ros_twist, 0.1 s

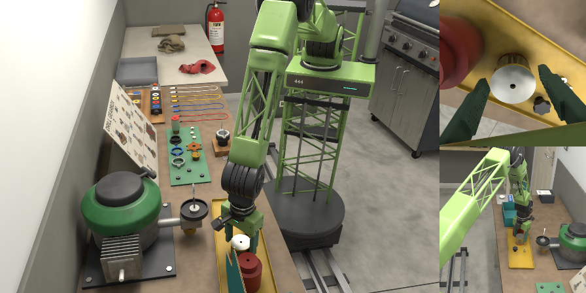R 937 -75 47, 0 0 -100, -35 -94 0, 74. Base. Camera 1629 121 842, -79 -29 -54, -35 94 0

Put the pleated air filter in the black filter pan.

twist: {linear: {x: 0.000, y: -0.003, z: -0.016}, angular: {x: 0.00, y: 0.00, z: 0.00}}
gripper: {position: 0.074}
cmd_vel: {linear: {x: 0.000, y: 0.000}, angular: {z: 0.00}}
